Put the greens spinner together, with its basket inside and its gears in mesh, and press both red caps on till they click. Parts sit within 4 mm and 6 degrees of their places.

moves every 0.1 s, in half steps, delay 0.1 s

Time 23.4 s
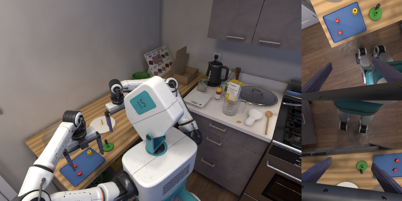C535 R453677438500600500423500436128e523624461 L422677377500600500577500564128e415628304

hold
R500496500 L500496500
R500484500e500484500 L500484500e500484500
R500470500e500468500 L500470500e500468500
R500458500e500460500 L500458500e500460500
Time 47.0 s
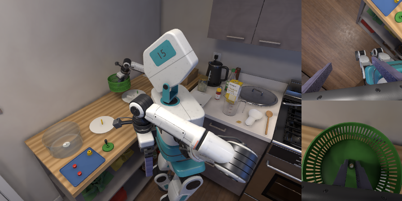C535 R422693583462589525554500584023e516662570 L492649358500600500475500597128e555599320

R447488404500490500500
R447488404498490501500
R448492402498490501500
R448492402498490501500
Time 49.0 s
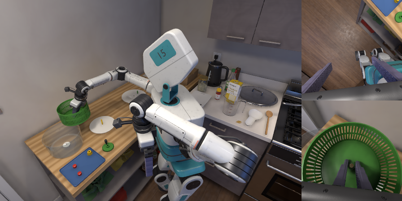C535 R363689474455589509520500598023e442636525 L492649358500600500475500597128e555599320

R448506405501490504500
R450508413501490504500
R457512423499492503500
R469512446499494503500
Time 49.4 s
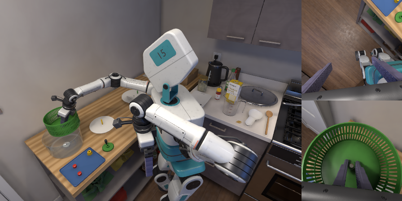C535 R351691453453588506512500599023e436637503 L492649358500600500475500597128e555599320

R483512470
R491506489
hold
hold
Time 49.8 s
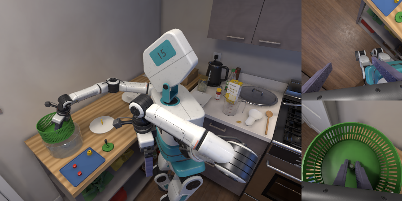C535 R347694445452587504510500600023e435640492 L492649358500600500475500597128e555599320

hold
hold
R504502507
R510506512501498502500
R508520509
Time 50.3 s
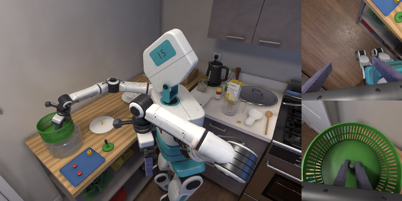C535 R347694445452587504510500600023e435640493 L492649358500600500475500597128e555599320

R502536503
R500556500
R500566500
R500570500
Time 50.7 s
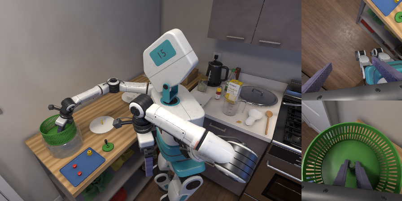C535 R348702446451587504509500600023e434643496 L492649358500600500475500597128e555599320

R500566500
R500556500
R500544500
R501532502
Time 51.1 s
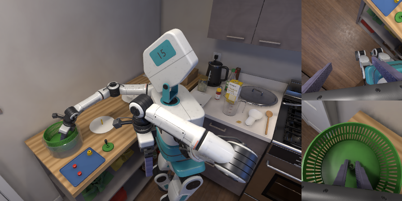C535 R348717446451587504509500600023e434650496 L492649358500600500475500597128e555599320

R500522500
R500518500
R502516499
R502514499
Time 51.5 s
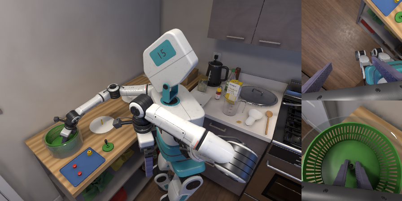C535 R348723447451587504509500600023e434653496 L492649358500600500475500597128e555599320

R500512500
R500508500
hold
hold
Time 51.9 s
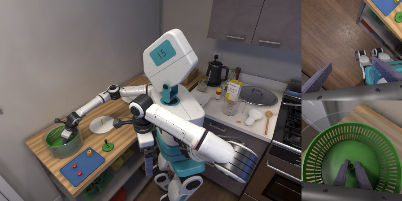C535 R348726447451587504509500600023e434655495 L492649358500600500475500597128e555599320

R500502500502500499520
hold
hold
hold
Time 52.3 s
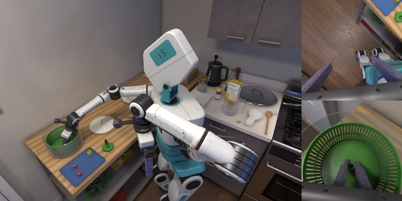C535 R348726447451587505509499600023e434655495 L492649358500600500475500597128e555599320

hold
hold
R500494500
R500482500
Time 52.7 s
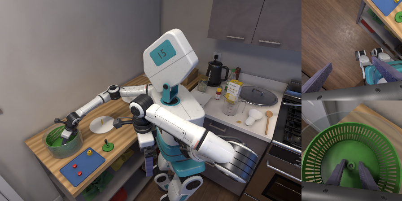C535 R348726447451587505509499600043e434655495 L492649358500600500475500597128e555599320

R501458502
R504432502
R508412509
R518404520e507446536
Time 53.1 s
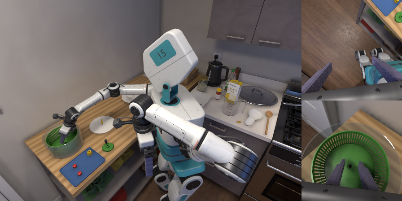C535 R349714447451587505509499600043e434650497 L492649358500600500475500597128e555599320

R531408532e511446553
R548422548499502498500e518452572
R559442562499502498491e525464586
R568464571e531480595
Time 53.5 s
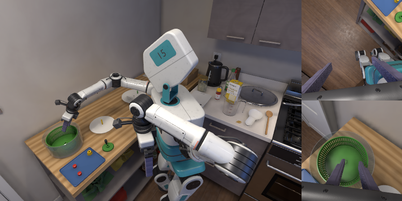C535 R357695455451587504509500600043e436639508 L492649358500600500475500597128e555599320

R573484574
R575500575
R576516577
R574526576
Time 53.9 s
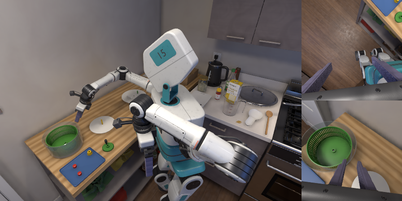C535 R373692472451587504509500600034e445637530 L492649358500600500475500597128e555599320

R572536574501500497500
R570544571
R564550566
R556554557
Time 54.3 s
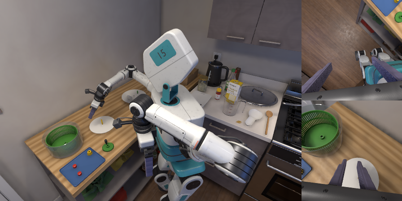C535 R389700488451587504509500600034e458642548 L492649358500600500475500597128e555599320

R541548540
R524538522
R511524510
hold
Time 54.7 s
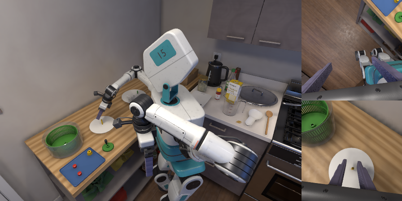C535 R397710496451587504509500600034e467647557 L492649358500600500475500597128e555599320

hold
hold
R502508503500504500500
R505518508500510500500
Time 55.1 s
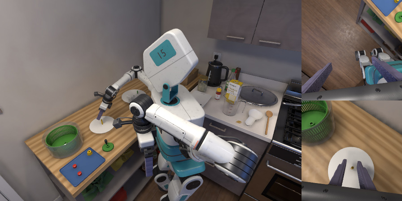C535 R397710496452587505510500600034e468647557 L492649358500600500475500597128e555599320

R507534510500512500500
R506546506499510498500
R504548502e494504494
R500540500
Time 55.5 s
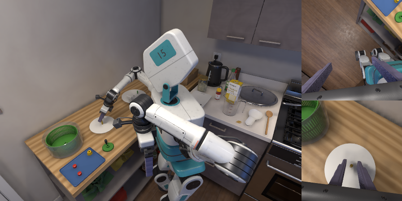C535 R398717497453588508517500599034e467649557 L492649358500600500475500597128e555599320

R498528501
R501522502
R500510500
hold
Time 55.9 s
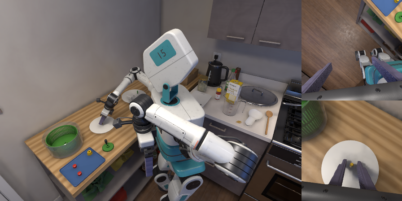C535 R398724498453588508517500599034e466650556 L492649358500600500475500597128e555599320

hold
R500500500500500500466
hold
hold
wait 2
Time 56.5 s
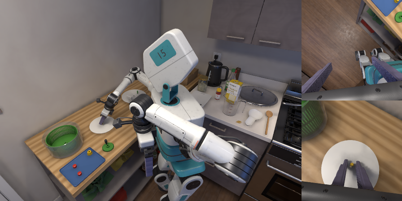C535 R398725498453588508517500599015e466650556 L492649358500600500475500597128e555599320

hold
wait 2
R500488500
R500472500
R499444498
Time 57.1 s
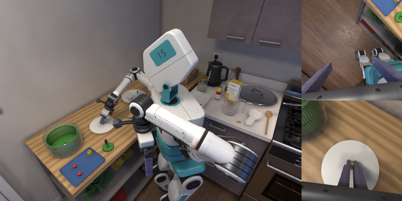C535 R398724498453588508517500599009e466650556 L492649358500600500475500597128e555599320

R497420495500498500500
R490406488
R481402482500498500500e483470485
R470404469500496500500e470462472
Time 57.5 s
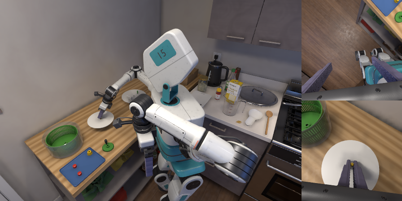C535 R397708496453588507516500599009e466647556 L492649358500600500475500597128e555599320

R461412459501496502500e459460460
R450432445
R437450433500498500500
R431470428500496500500
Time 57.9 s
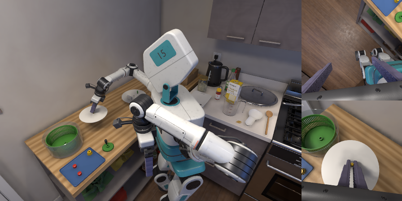C535 R389689487453588507514500599009e458638547 L492649358500600500475500597128e555599321

R429488424
R427500421499496503500
R428508423499496503500
R432514429499496503500e465498420
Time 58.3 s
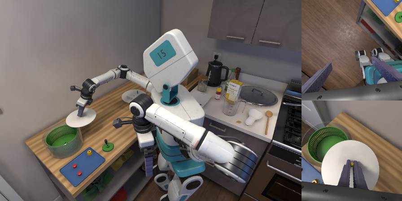C535 R373685470454588506511500599009e445634529 L492649358500600500475500597128e555599321

R441514438
R457510456499498503500
R474506474
R486502490
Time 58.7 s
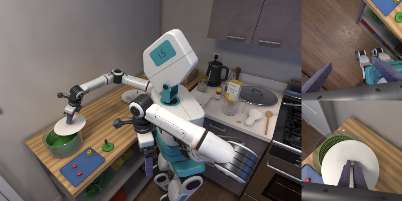C535 R361687457453588505509500600009e438634513 L492649358500600500475500597128e555599321

hold
hold
hold
hold
R493500493
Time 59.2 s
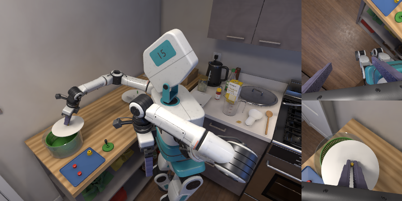C535 R359688455452588504509500600009e438635511 L492649358500600500475500597128e555599320

R483500485
R472500475
R463500469
R466502470
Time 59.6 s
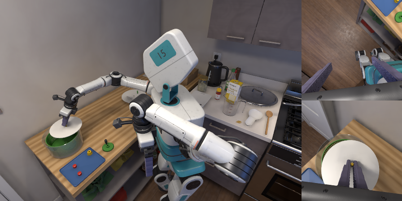C535 R355688452453588504509500600009e437635505 L492649358500600500475500597128e555599320

R473506477
R481510486
R489514490
R495520496
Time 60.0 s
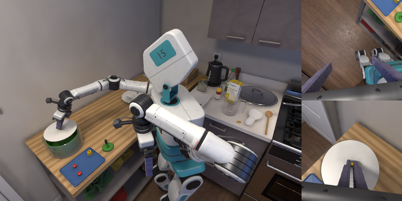C535 R349689447453588504509500600009e435637495 L492649358500600500475500597128e555599320

R499524498
R500522500
R500520500
R500522500
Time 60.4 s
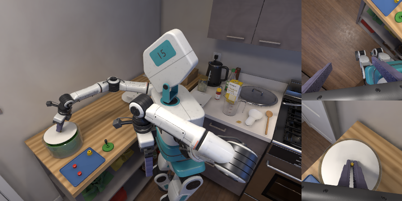C535 R348694446452588504509500600009e435639495 L492649358500600500475500597128e555599320

R500522500
R500520500
R500514500
hold
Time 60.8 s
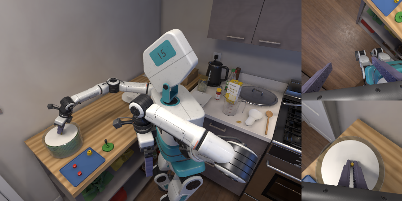C535 R348699446452588504509500600009e435642495 L492649358500600500475500597128e555599320

R501502502
hold
hold
R500500500500500500520
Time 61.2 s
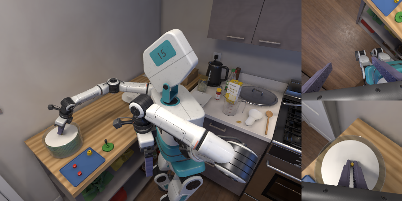C535 R348700446452588504509500600009e435642496 L492649358500600500475500597128e555599320

hold
hold
hold
hold
hold
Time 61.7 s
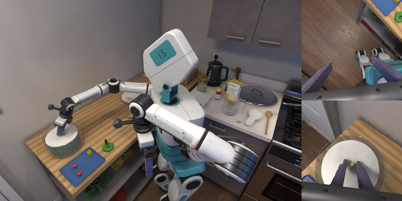C535 R348700447452588504509500600029e435642496 L492649358500600500475500597128e555599320

R500498500
R500488500
R500472500
R501446502
R504424507499502498500
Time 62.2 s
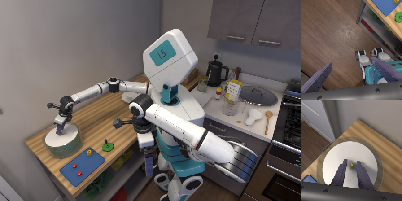C535 R348696447452588504509500600029e435641496 L492649358500600500475500597128e555599320

R522426531497506495500
R542440556496508493513
R551466579496510493500
R557490587496510493500
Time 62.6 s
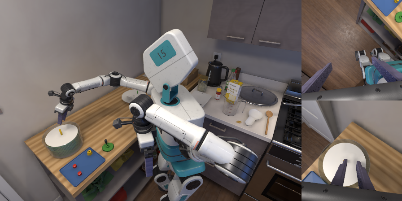C535 R354681455455589504514502599029e437633502 L492649358500600500475500597128e555599320

R561508589497510492500
R562516591497510492500
R561520589497510492500e540508591
R561524589497510492500e543512584
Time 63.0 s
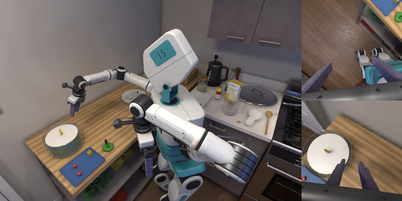C535 R368682475459591505521504598042e443634525 L492649358500600500475500597128e555599320

R562528588496510491500e547516579
R560530588496510491500
R560530588499510491500
R560530588499510491500
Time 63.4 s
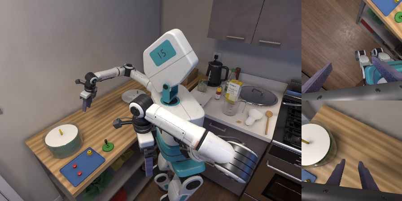C535 R381688495465593505529505596042e454637543 L492649358500600500475500597128e555599320

R559530586497510492500
R559530586497510492500
R560532585499510491500
R559532583499510491500
